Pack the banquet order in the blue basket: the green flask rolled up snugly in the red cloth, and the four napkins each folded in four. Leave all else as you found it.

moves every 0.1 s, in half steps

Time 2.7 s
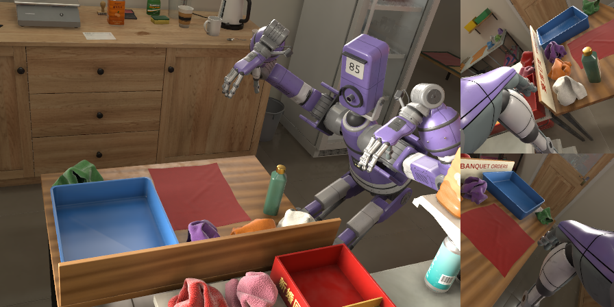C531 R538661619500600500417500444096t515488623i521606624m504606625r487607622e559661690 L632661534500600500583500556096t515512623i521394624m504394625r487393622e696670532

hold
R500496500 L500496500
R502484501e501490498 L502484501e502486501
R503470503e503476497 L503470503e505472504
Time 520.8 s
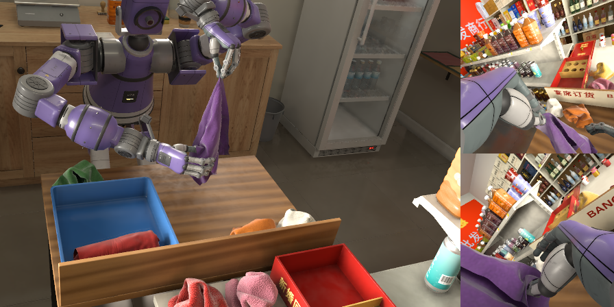C531 R512679540589510544544500410045t515517624i521578625m504577626r488578621e388656551 L515623559508597477411517543000t515462625i520449626m504452626r487453621e539604633

hold
hold
hold
hold
R494500489500504500500t500505500i500496500m500495500r500496500
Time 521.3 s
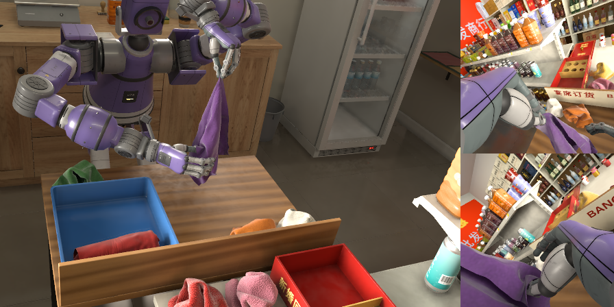C531 R512679540589510544544500410045t515517624i521577625m504577626r488578621e388656551 L515623559508597477411517543000t515462625i520449626m504452626r487453621e539604633

R489500480500506500500t500506500i500495500m500494500r500495500
R486500477500508500500t500506500i500495500m500494500r500495500
R487500481500506500500t500504500i500495500m500496500r500495500
R486500485500506500500i500499500r500493500
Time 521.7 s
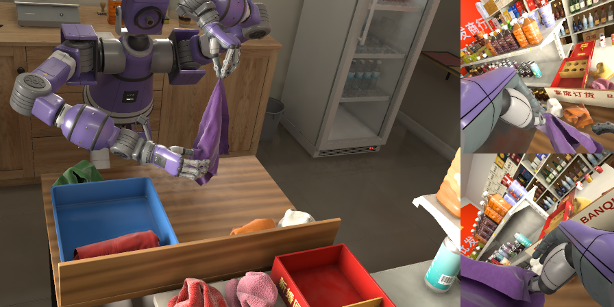C531 R509679535591510539540500408031t515524624i521571625m504570626r488571621e387655551 L515623559508597477411517543000t515462625i520449626m504452626r487453621e539604633

R485500487500506500500t501508498i500496499m500497499r500493500
R485502490499508502500t500502500i500499500r500498500
R485508493500508503500t500499500m500501500r500503500
R487512494500508503500
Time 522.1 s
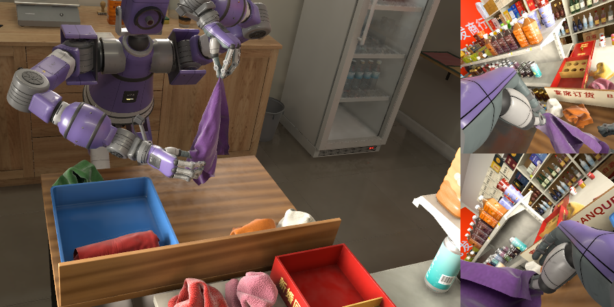C531 R506681533593511534535500406028t515526624i521570625m504569625r488569621e385653551 L515623559508597477411517543000t515462625i520449626m504452626r487453621e539604633

R487514494500508503500m500501500
R487514494499508504500
R485510495497508503500
R484504497499510502500
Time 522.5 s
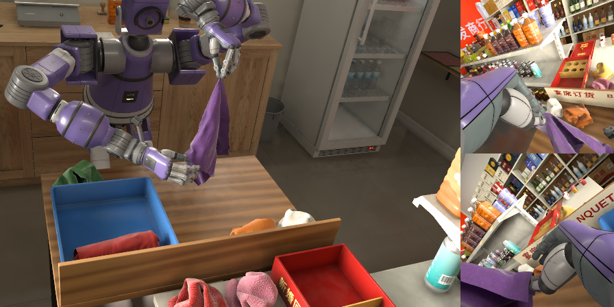C531 R503683532595514529529500404029t515525624i521570625m504569625r488570621e384650551 L515623559508597477411517543000t515462625i520449626m504452626r487453621e539604633

R480502501500512503500
R478498504499514504500
R474500509499516504500
R470500513499518504500
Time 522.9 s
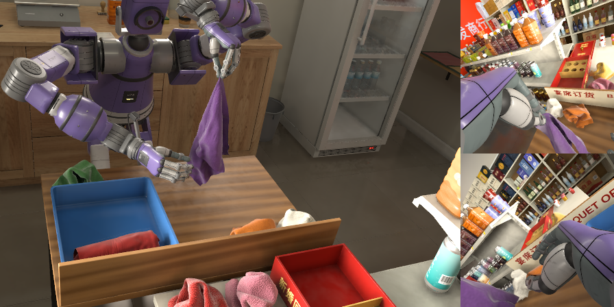C531 R498683532597516518518500402029t515525624i521570625m504569625r488570621e382645552 L515623559508597477411517543000t515462625i520449626m504452626r487453621e539604633

R470500513500516503500e493474505 Le498500499
R482500508499510502500
R495500503500504500500
hold
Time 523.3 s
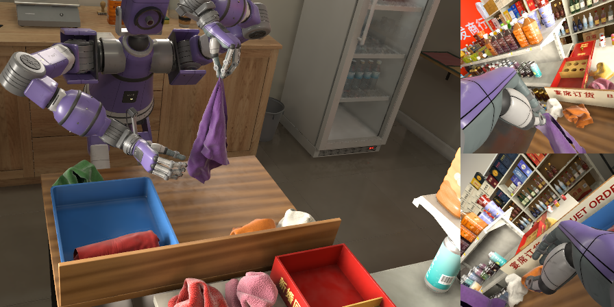C531 R495683534598517512512500401029t515525624i521570625m504569625r488570621e381642553 L515623559508597477411517543000t515462625i520449626m504452626r487453621e538604633

R500500500
hold
hold
hold
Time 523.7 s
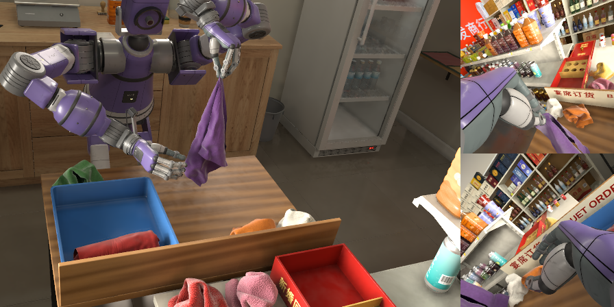C531 R495683534598517512512500401029t515525624i521570625m504569625r488570621e381642553 L515623559508597477411517543000t515462625i520449626m504452626r487453621e538604633

hold
hold
hold
hold
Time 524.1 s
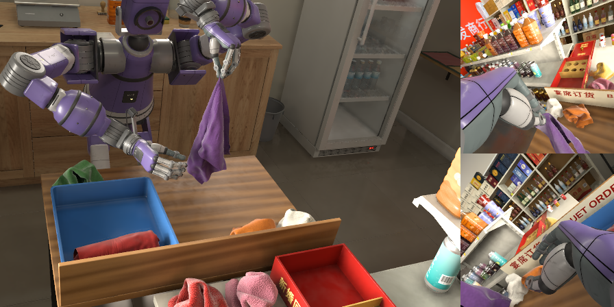C531 R495683534598517512512500401029t515525624i521570625m504569625r488570621e381642553 L515623559508597477411517543000t515462625i520449626m504452626r487453621e539604633

hold
hold
hold
hold
